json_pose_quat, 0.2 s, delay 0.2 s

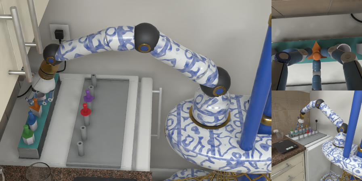R 729 26 979, 41 -2 -91, -51 -84 -21, 20, tips 0 -19 146, 16 9 146, -15 8 146. Base. Camera 278 1158 2091, 4 -74 -68, -100 -6 0
{"arm": {"position": [0.729, 0.026, 0.979], "rotation": [0.050, -0.937, 0.282, -0.202], "gripper": 0.020, "thumb": [0.000, -0.019, 0.146], "index": [0.016, 0.009, 0.146], "middle": [-0.015, 0.008, 0.146]}, "base": [0.000, 0.000, 0.000]}

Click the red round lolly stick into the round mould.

{"arm": {"position": [0.688, 0.026, 1.026], "rotation": [0.054, -0.936, 0.278, -0.211], "gripper": 0.026, "thumb": [0.000, -0.021, 0.146], "index": [0.018, 0.010, 0.146], "middle": [-0.018, 0.011, 0.147]}}
